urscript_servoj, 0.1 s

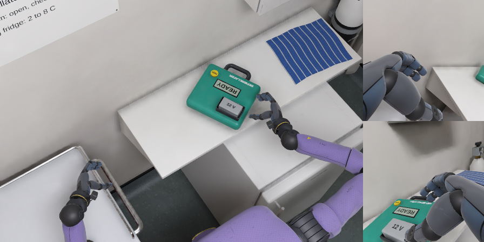R joints 5 88 -14 120 8 -43 147, 533 -457 1064, 75 37 -54, 52 -84 15, 64, tips 17 0 106, 26 80 107, 7 80 107. L joints 45 26 -18 94 63 -65 44, 601 150 1065, 1 -82 -58, -100 0 -1, 65, tips 16 0 106, 26 -80 107, 7 -80 107. Torso joints 358. Camera -53 322 2676, 38 -28 -88, -55 -83 3
servoj([0.0865, 1.5389, -0.2408, 2.0926, 0.1475, -0.7486, 2.5620]) # right
rq_move(57) # right
set_thumb([0.017, 0.000, 0.106]) # right
set_index([0.026, 0.080, 0.107]) # right
set_middle([0.007, 0.080, 0.107]) # right
servoj([0.7936, 0.4551, -0.3202, 1.6492, 1.1041, -1.1379, 0.7632]) # left
rq_move(55) # left
set_thumb([0.016, 0.000, 0.106]) # left
set_index([0.026, -0.080, 0.107]) # left
set_middle([0.007, -0.080, 0.107]) # left
set_torso([0.358])

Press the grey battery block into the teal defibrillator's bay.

servoj([0.0688, 1.5679, -0.2455, 2.0949, 0.1253, -0.7392, 2.6093]) # right
set_middle([0.007, 0.081, 0.107]) # right
rq_move(54) # left
set_index([0.026, -0.081, 0.107]) # left
set_middle([0.007, -0.081, 0.107]) # left
